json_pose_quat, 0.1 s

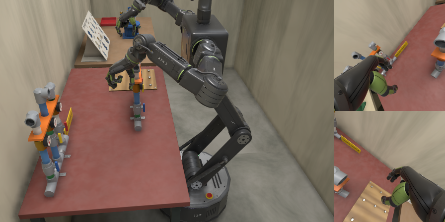R 388 -255 1139, 0 -1 -100, 100 3 0, 53, tips 15 13 124, 24 81 125, 6 81 125, -10 40 66, -22 39 59. L 399 302 1121, -1 0 -100, -94 33 1, 53, tips 15 -13 124, 24 -81 125, 7 -81 125, -10 -40 66, -22 -40 59. Base. Camera 331 1327 1702, -9 -82 -57, -100 10 2
{"right": {"position": [0.388, -0.255, 1.139], "rotation": [0.001, 0.695, 0.719, -0.003], "gripper": 0.053, "thumb": [0.015, 0.013, 0.124], "index": [0.024, 0.081, 0.125], "middle": [0.006, 0.081, 0.125], "ring": [-0.010, 0.040, 0.066], "little": [-0.022, 0.039, 0.059]}, "left": {"position": [0.399, 0.302, 1.121], "rotation": [0.003, 0.579, -0.815, -0.005], "gripper": 0.053, "thumb": [0.015, -0.013, 0.124], "index": [0.024, -0.081, 0.125], "middle": [0.007, -0.081, 0.125], "ring": [-0.010, -0.040, 0.066], "little": [-0.022, -0.040, 0.059]}, "base": [0.000, 0.000, 0.000]}

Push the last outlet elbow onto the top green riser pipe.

{"right": {"position": [0.395, -0.285, 1.129], "rotation": [0.003, 0.695, 0.719, -0.003], "middle": [0.006, 0.080, 0.125], "little": [-0.021, 0.039, 0.059]}}
